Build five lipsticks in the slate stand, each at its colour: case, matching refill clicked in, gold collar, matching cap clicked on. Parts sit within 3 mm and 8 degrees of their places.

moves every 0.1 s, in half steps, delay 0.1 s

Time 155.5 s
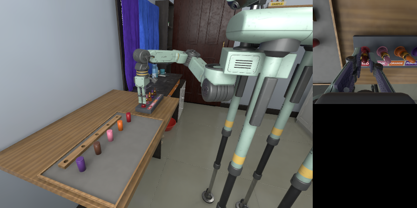C524 R486585447500600502533498595016e561533496

R500508500
hold
hold
R500500500500500500517
hold
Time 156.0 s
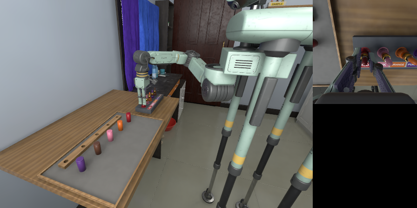C524 R486586447500600502533498595017e561534496

hold
hold
hold
hold
R500484500500500500505
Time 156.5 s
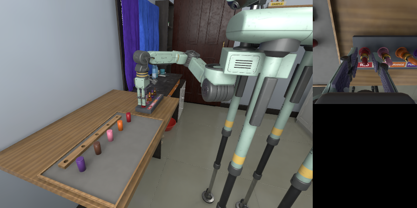C524 R486586447500600502533498595033e561534496

R500464500
R500440498
R497426488
R482436455
R466462422
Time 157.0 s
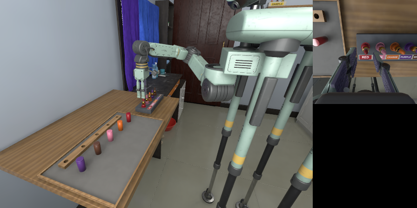C524 R485572445500600501533499594038e560528494

R459486404e418464466
R457498398e414468460
R459506398e414478456
R457510396498500500500e412486452
R457510400e408508452
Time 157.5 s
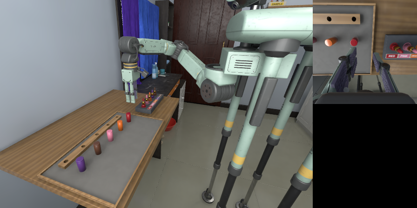C524 R474570418501600502533498595038e538519484

R457512398498500502500e402524447
R457514398e413518442
R457516398
R459516400
R459516402498500502500
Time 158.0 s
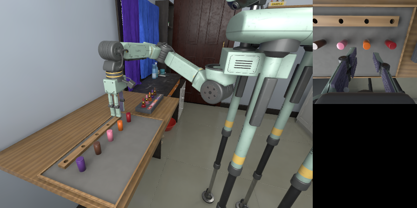C524 R463574391501600501533499595038e513521467

R457516400
R457518400
R462520408
R466522418
R475524443
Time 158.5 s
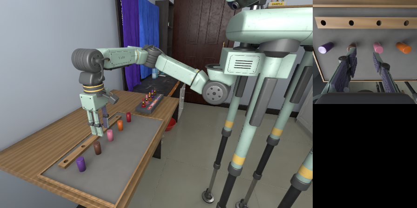C524 R451579362501600501533499595038e495524441

R486524467
R493514488
hold
hold
hold
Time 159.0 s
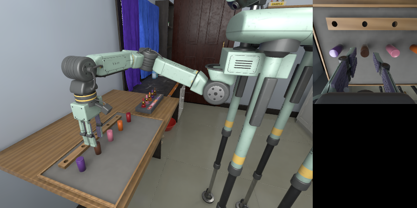C524 R449582358500600500533500595038e493526437

R500512500
R500522500
R500532502
R500536502
R500534500
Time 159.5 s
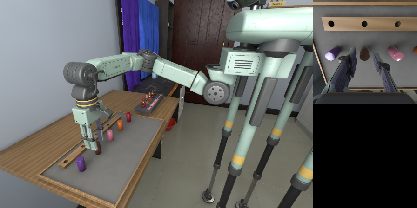C524 R449587358500600500533500595038e492528437

R500526500
R500514500
R500504500
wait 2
R500500500500500500475
hold
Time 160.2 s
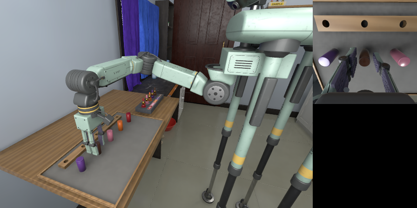C524 R449592358500600500533500595038e491530438

hold
hold
hold
hold
hold
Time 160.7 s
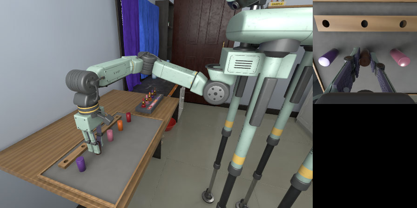C524 R449592358500600500533500595022e491530438

hold
hold
hold
R500498500
R498484500
R498466500
